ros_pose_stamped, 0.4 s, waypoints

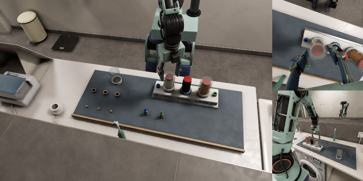R 462 44 167, 1 0 -100, -49 87 0, 66. Base. Camera 1085 81 914, -55 -19 -81, -20 97 -9
pose: {position: {x: 0.4615, y: 0.0439, z: 0.1667}, orientation: {x: -0.251, y: 0.968, z: 0.000, w: 0.003}}
gripper: {position: 0.0661}
base: {forward: 0.0000, left: 0.0000, turn_left: 0.000}

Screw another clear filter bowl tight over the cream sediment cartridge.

pose: {position: {x: 0.4614, y: 0.0440, z: 0.1669}, orientation: {x: -0.646, y: 0.764, z: -0.001, w: 0.001}}
gripper: {position: 0.0667}
base: {forward: 0.0000, left: -0.0010, turn_left: 0.000}
